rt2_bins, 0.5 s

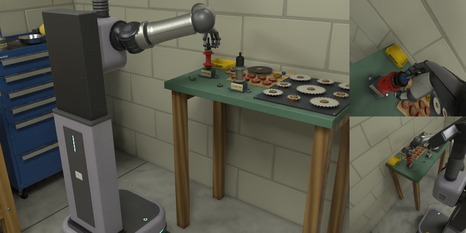R 511 -214 1009, 0 0 -100, 100 -2 0, 49, tips 13 9 104, 18 70 106, 3 70 106, -10 70 102. Base. Camera -960 -1235 1390, 70 60 -38, 64 -77 -3

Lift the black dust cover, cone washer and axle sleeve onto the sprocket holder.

0 128 130 128 128 128 128 122 128 134 129 128 124 128 128 124 128 128 124 128 128 128 128
